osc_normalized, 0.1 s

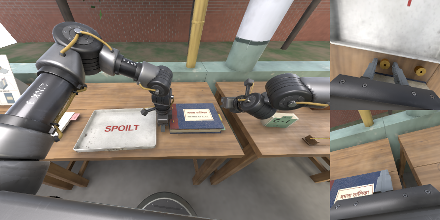R 601 -258 123, 81 10 -57, 13 -99 1, 0. L 481 54 13, 0 0 -100, 99 12 0, 42. Base. Head 6 46. Camera 131 8 502, 69 7 -72, 10 -99 0

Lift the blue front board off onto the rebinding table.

[-0.006, -0.001, -0.004, -0.001, 0.007, 0.000, 1.00, 0.000, 0.000, 0.018, 0.000, 0.000, 0.000, 0.24, 0.000, 0.000, 0.000, 0.000, 0.000]
